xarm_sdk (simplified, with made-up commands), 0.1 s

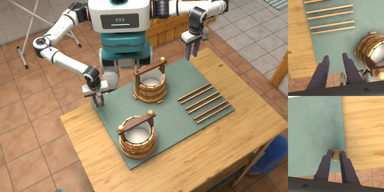R 486 -135 61, 0 0 -100, 24 -97 0, 22. L 341 370 265, 0 0 -100, 48 -88 0, 36. Base. Camera 1321 109 1282, -58 0 -81, 4 100 -2
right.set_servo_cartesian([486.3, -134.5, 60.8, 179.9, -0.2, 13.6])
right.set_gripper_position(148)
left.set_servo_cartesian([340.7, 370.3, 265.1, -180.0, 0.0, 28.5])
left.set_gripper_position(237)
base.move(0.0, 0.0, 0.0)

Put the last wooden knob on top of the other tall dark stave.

right.set_servo_cartesian([486.6, -134.6, 63.9, 179.9, -0.2, 13.6])
right.set_gripper_position(2)
left.set_servo_cartesian([340.8, 370.2, 265.1, -180.0, -0.1, 28.5])
